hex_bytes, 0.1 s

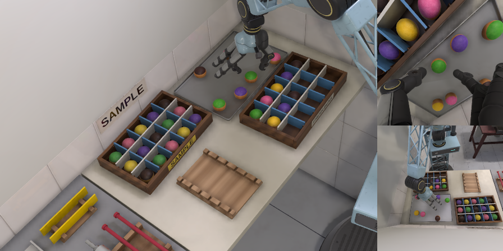R 44 1438 1435, -7 100 -1, -99 -7 -14, 64, tips 0 -45 176, 30 125 157, 0 42 178, -30 122 159. Base. Camera 1508, -10 77 63, 99 13 0

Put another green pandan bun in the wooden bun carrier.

7FE7FC81A8008008009608008178008008008008007EB800800800800800800800
